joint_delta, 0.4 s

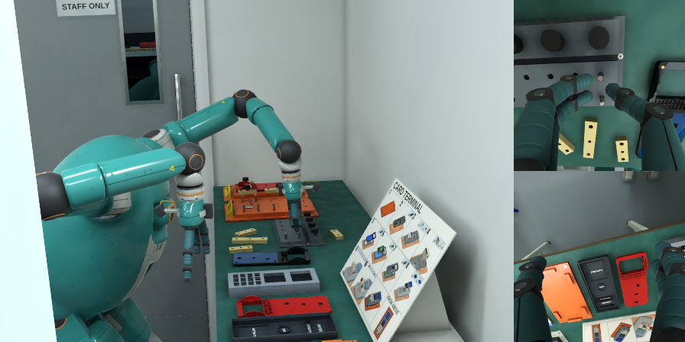R joints 121 120 -78 134 114 -93 -49, 326 -368 171, 0 1 -100, 0 100 1, 126, tips 0 -75 146, 12 74 147, -12 74 147. L joints 134 65 -110 107 -78 68 -22, 516 186 61, 7 6 -100, 9 -99 -6, 15, tips 0 16 145, 12 -16 147, -12 -15 146. Torso joints 383. Base. Camera 640 -1674 720, -12 96 -25, 99 12 -4

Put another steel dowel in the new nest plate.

R498500497501498503499500 L480486483498481468512501t500500500i500499500m500501500 T501 B500500500
